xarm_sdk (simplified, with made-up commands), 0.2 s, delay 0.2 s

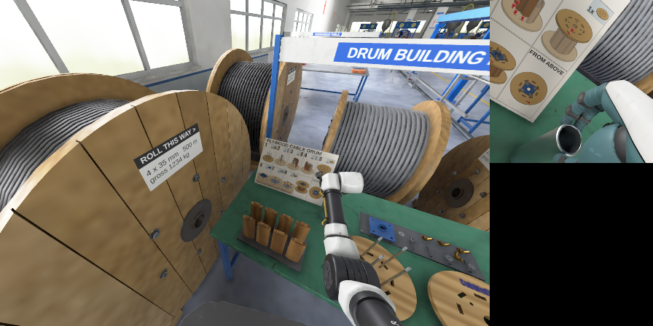R 653 -284 952, 0 0 -100, 95 -31 0, 28, tips 15 25 124, 24 69 125, 6 68 125, -10 40 59, -21 40 53. Base. Head 12 39. Camera 77 14 1564, 76 16 -63, 21 -98 0
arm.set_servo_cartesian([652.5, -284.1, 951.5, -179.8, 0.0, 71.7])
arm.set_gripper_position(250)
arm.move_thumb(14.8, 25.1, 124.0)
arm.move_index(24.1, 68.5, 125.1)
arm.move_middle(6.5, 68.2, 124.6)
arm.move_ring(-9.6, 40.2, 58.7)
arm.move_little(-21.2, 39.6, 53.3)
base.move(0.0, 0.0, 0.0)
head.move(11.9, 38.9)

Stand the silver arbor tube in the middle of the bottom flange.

arm.set_servo_cartesian([651.8, -284.3, 992.7, -180.0, 0.0, 71.7])
arm.set_gripper_position(115)
arm.move_thumb(17.8, 52.1, 115.0)
arm.move_index(22.0, 53.6, 121.2)
arm.move_middle(5.5, 55.2, 119.7)
arm.move_ring(-10.6, 41.7, 56.7)
arm.move_little(-21.4, 41.2, 51.6)
base.move(0.1, 0.0, 0.0)
